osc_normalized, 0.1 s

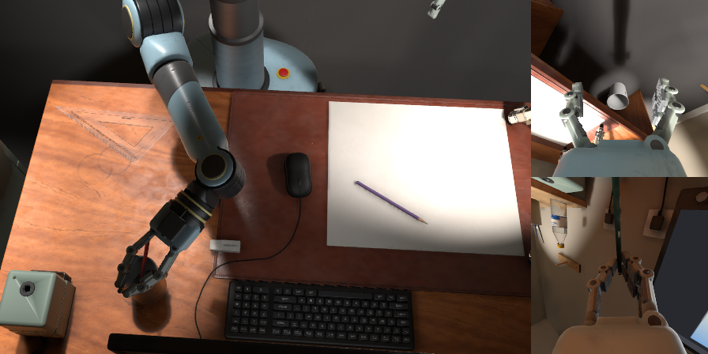R 597 -692 997, 13 -96 -24, 96 18 -21, 7. L 500 241 870, 0 0 -100, 0 100 0, 104. Camera 909 -666 1850, -33 28 -90, 66 75 -1

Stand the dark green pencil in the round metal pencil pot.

[-0.020, 0.018, -0.080, 0.000, 0.000, 0.000, 1.00, 0.000, 0.000, 0.000, 0.000, 0.000, 0.000, -1.00]
